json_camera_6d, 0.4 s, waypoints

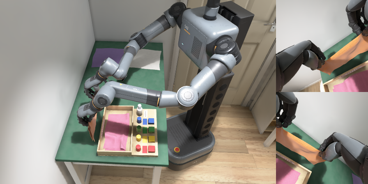R -246 21 1190, 1 70 71, -100 0 1, 0, tips 17 43 122, 24 57 124, 6 60 124, -13 53 121. L -248 139 1077, -1 69 72, 100 1 0, 0, tips 15 -43 121, 24 -56 124, 6 -55 124, -13 -51 121. Base. Camera 1051, 0 -69 -72
{"right": {"position": [-0.246, 0.021, 1.190], "rotation": [-0.001, 0.714, -0.700, -1.000, 0.004, 0.006], "gripper": 0.000, "thumb": [0.017, 0.043, 0.122], "index": [0.024, 0.057, 0.124], "middle": [0.006, 0.060, 0.124], "ring": [-0.013, 0.053, 0.121]}, "left": {"position": [-0.248, 0.139, 1.077], "rotation": [0.007, -0.723, 0.691, 1.000, 0.013, 0.004], "gripper": 0.000, "thumb": [0.015, -0.043, 0.121], "index": [0.024, -0.056, 0.124], "middle": [0.006, -0.055, 0.124], "ring": [-0.013, -0.051, 0.121]}, "base": [0.000, 0.000, 0.000]}

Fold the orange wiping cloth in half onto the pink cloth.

{"right": {"position": [-0.242, 0.057, 1.189], "rotation": [-0.012, 0.716, -0.698, -1.000, -0.003, 0.014], "gripper": 0.000, "thumb": [0.021, 0.070, 0.107], "index": [0.022, 0.039, 0.116], "middle": [0.006, 0.050, 0.120], "ring": [-0.013, 0.054, 0.121]}, "left": {"position": [-0.246, 0.176, 1.077], "rotation": [0.018, -0.723, 0.691, 1.000, 0.021, -0.004], "gripper": 0.000, "thumb": [0.021, -0.070, 0.107], "index": [0.022, -0.038, 0.116], "middle": [0.006, -0.047, 0.119], "ring": [-0.013, -0.051, 0.121]}, "base": [0.000, 0.000, 0.000]}
